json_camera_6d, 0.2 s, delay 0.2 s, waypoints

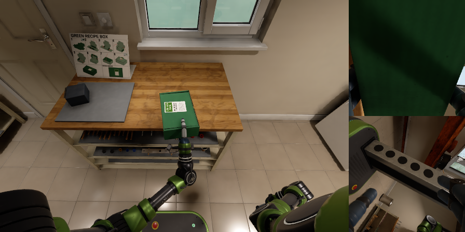R 428 521 732, -68 70 -21, 19 -11 -98, 92, tips 0 -55 145, 12 54 147, -12 54 147. L 42 53 772, -5 -79 62, 1 -62 -79, 75, tips 0 43 146, 12 -49 146, -12 -49 146. Base. Head 0 52. Camera 1558, 0 -62 -79
{"right": {"position": [0.428, 0.521, 0.732], "rotation": [0.709, 0.703, 0.060, 0.192, -0.110, -0.975], "gripper": 0.092, "thumb": [0.000, -0.055, 0.145], "index": [0.012, 0.054, 0.147], "middle": [-0.012, 0.054, 0.147]}, "left": {"position": [0.042, 0.053, 0.772], "rotation": [-0.999, 0.037, -0.035, 0.005, -0.616, -0.788], "gripper": 0.075, "thumb": [0.000, 0.043, 0.146], "index": [0.012, -0.049, 0.146], "middle": [-0.012, -0.049, 0.146]}, "base": [0.000, 0.000, 0.000], "head": [0.000, 0.906]}

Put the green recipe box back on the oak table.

{"right": {"position": [0.428, 0.521, 0.732], "rotation": [0.709, 0.702, 0.062, 0.191, -0.107, -0.976], "gripper": 0.092, "thumb": [0.000, -0.055, 0.145], "index": [0.012, 0.054, 0.147], "middle": [-0.012, 0.055, 0.147]}, "left": {"position": [0.041, 0.068, 0.813], "rotation": [-0.999, 0.037, -0.037, 0.007, -0.598, -0.802], "gripper": 0.060, "thumb": [0.000, 0.014, 0.140], "index": [0.012, -0.022, 0.143], "middle": [-0.012, -0.022, 0.144]}, "base": [0.000, 0.000, 0.000], "head": [0.000, 0.906]}
